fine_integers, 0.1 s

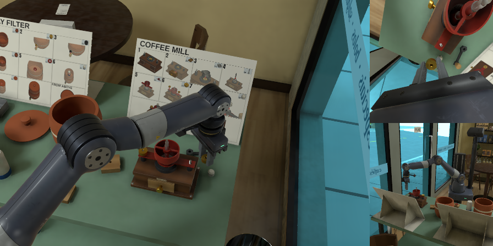R 378 -542 145, 0 0 -100, 89 46 0, 26. Base. Camera -310 -381 995, 70 -9 -71, -9 -100 4
37811,-54238,14519,-16241,-26870,34,2640,0,0,0

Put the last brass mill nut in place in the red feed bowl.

38087,-53544,14923,-9764,-29818,18,1545,4,9,0
